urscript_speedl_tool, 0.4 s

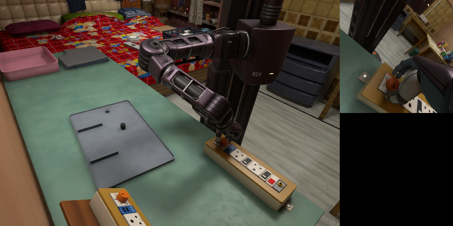R 211 502 550, 0 100 -1, 80 1 60, 41, tips 12 11 104, 21 65 105, 5 64 105, -9 36 49, -19 34 45. Base. Camera 568, 3 58 81, 100 -4 0

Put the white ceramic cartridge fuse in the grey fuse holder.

speedl(in_tool([0.006, -0.003, -0.029, 0.00, 0.00, 0.02]), a=5)
rq_move(180)
set_thumb([0.002, 0.028, -0.003])
set_index([-0.003, -0.016, -0.001])
set_middle([0.000, -0.012, -0.002])
set_ring([0.000, -0.004, 0.011])
set_little([0.002, -0.003, 0.010])
set_base([0.000, 0.000, 0.000])
